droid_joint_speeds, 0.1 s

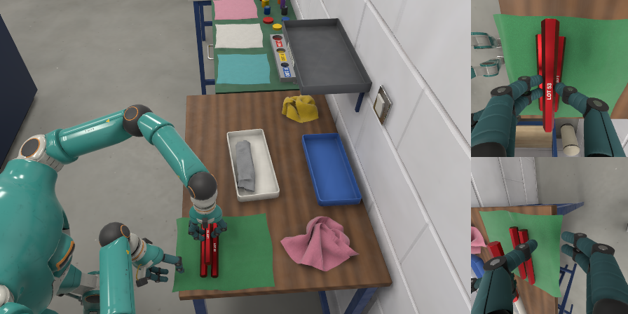R joints 111 57 -68 132 69 -96 -81, 466 -85 44, 47 0 -88, -88 1 -47, 37, tips 0 -28 146, 12 27 147, -12 27 147. L joints 135 38 -95 71 -66 84 55, 574 11 75, -1 1 -100, 100 -6 -1, 17, tips 0 17 144, 12 -18 146, -12 -17 145. Torso joints 367. Base. Camera 621 -572 1045, 4 67 -74, 100 -7 -1

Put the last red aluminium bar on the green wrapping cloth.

[-0.14, -0.11, -0.30, 0.28, -0.69, -0.14, 0.31, 0.69, 0.000, 0.000, 0.000, 0.000, 0.000, 0.000, 0.000, 0.000, 0.000, -0.08, -0.11, -0.02, -0.06, -0.05, -0.09, 0.02, 0.98, 0.000, 0.000, 0.000, 0.000, 0.000, 0.000, 0.000, 0.000, 0.000, 0.000, 0.000, 0.000, 0.00]
